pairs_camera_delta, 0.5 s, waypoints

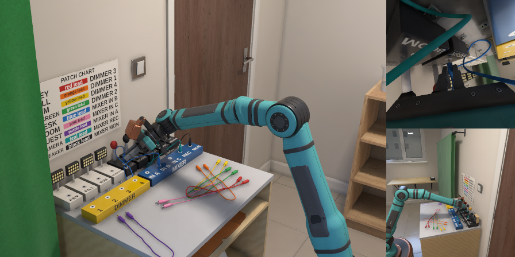R -272 115 1870, -76 64 -9, 42 38 -82, 12. Camera 949, 2 -91 -41

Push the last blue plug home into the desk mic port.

position x=+0 y=+16 z=+7 rotation rx=+0.0 ry=+0.1 rz=-0.2 grip=-11
